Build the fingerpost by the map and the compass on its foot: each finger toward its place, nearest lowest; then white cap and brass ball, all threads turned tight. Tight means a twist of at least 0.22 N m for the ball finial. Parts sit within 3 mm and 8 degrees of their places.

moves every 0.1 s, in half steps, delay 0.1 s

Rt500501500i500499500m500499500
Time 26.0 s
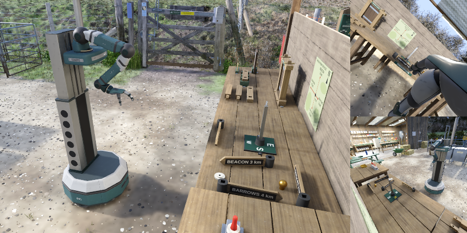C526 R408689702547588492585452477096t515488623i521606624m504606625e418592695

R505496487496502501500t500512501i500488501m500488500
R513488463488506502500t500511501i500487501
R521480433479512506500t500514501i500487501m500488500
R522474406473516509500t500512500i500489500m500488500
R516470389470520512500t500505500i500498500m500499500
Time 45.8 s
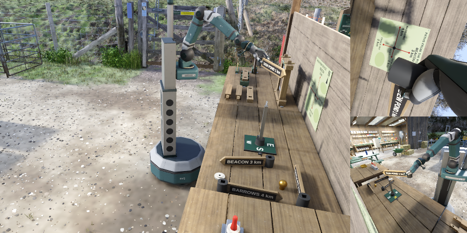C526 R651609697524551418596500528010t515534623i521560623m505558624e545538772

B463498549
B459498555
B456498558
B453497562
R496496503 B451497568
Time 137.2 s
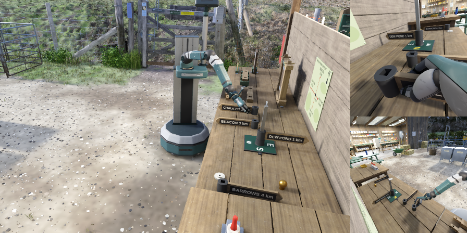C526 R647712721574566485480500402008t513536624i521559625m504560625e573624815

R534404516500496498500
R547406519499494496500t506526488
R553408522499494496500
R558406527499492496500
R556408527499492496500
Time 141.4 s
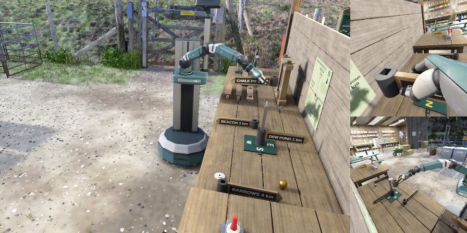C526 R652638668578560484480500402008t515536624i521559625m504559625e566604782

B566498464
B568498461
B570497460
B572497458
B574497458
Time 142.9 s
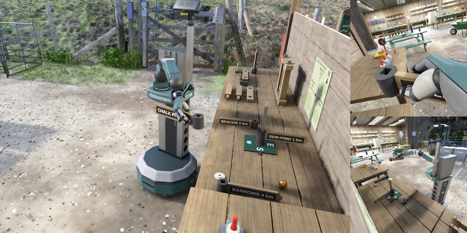C526 R512638525563560451438500421008t515536624i521559625m504559625e485604665

B572497459
B570497460
B568497462
B565497464
B563497466
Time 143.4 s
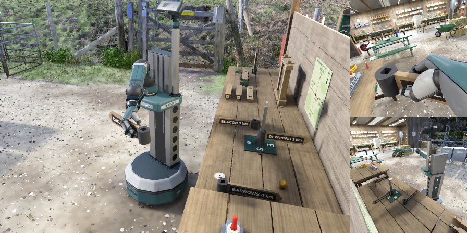C526 R454639494555560442427500431008t515536624i521559625m504559625e449604637

B559498468
B556498470
B552498472
B548498474
B544498477
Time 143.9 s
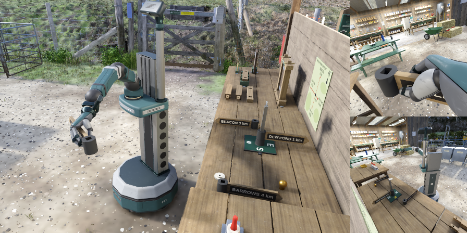C526 R405638476547560436420500441008t515536624i521559625m504559625e416604618

R503492504 B539499480
B535499484
R507492503 B530499486
B526499488
R503494504 B521499491
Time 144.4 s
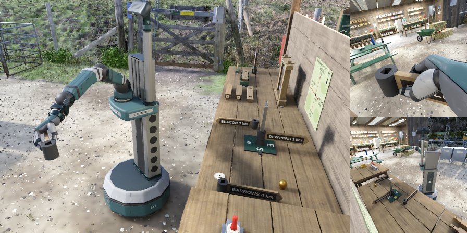C526 R373638468542560433415500447008t515536624i521559625m504559625e393604608

B516500494
B511500496
B506500497
B503500498
B503500502
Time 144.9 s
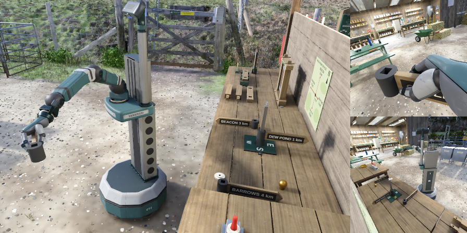C526 R364638465541560432414500448008t515536624i521559625m504559625e385604604

B506500507
Rt507528487m500492496 B510500513
B514500520
B518500527
R502494502 B522500532
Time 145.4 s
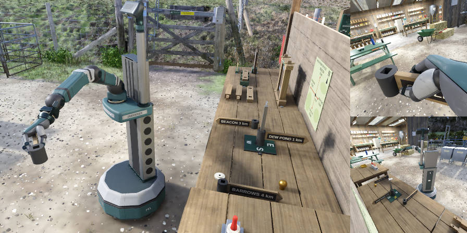C526 R368638461544560433416500445008t516536624i521559625m504559625e384604601

B526501537
R502496502 B529501544
B532501549
B535502553
Rt505527488m501492497 B539502558
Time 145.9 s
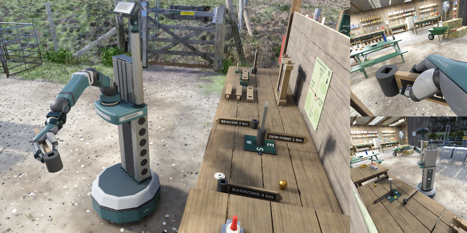C526 R387638448552560440425500434008t516536624i521559625m503559625e383604590

R503494504 B542503562
B545503565
B548504568
R500494502 B551504570
B553504573
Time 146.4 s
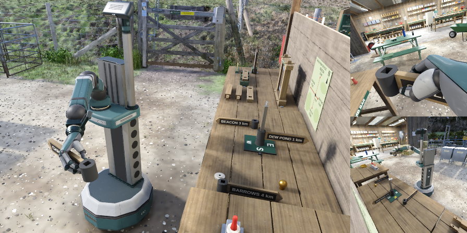C526 R423638435565560453441500419008t516536624i521559625m504559625e387604573

B554505574
B557505579
R503494504 B559505579
B561506581
B562506584
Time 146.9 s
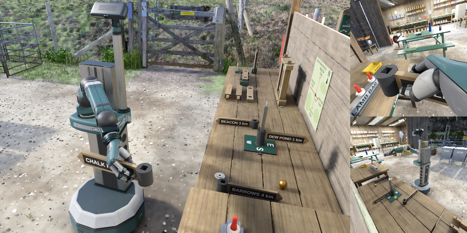C526 R470638428575560473466500406008t516536624i521559625m504559626e396604551

B563506584
B564506583
B565506585
B566506587
B566506587
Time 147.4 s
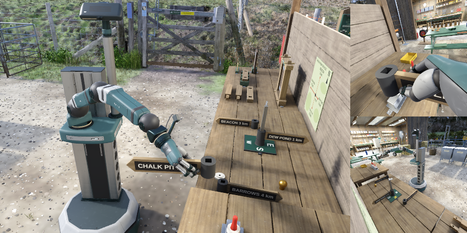C526 R522638437580560498498500400008t516536624i521559625m504559626e414604531

R499494504500500498500 B566507588
B566507588
B566506587
Rt504527488 B565506584
B564506585
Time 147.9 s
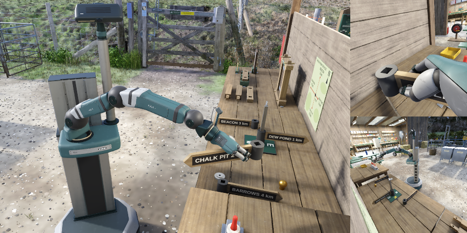C526 R571638463576560524530500405008t516536624i521559625m504559626e438604516

B563506584
R498494502 B562506581
B562506580
B560505576
B558505574
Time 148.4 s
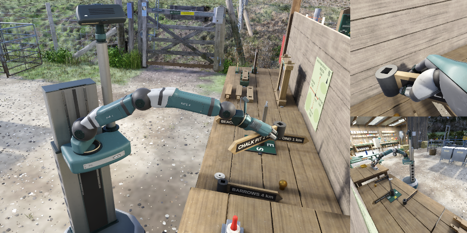C526 R607638502565560547559500419008t515536624i521559625m504559626e464604511

B556505571
B553504568
B552504564
R498494498 B549503561
B547503557
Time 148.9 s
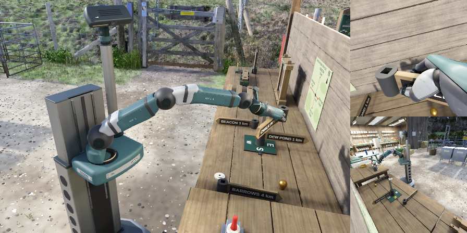C526 R628638543549560563579500438008t515536624i521559625m504559626e488604513

R498494498 B543503553
B540502550
B538502545
B535501541
R498494498 B531501537
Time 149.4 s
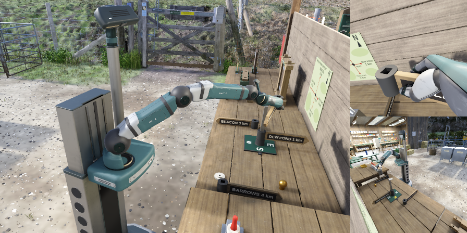C526 R635638577535560572590500456008t515536624i521559625m504559626e506604519

B528501533
B524501529
B521500524
R497494496 B518500520
R497492496 B514500516
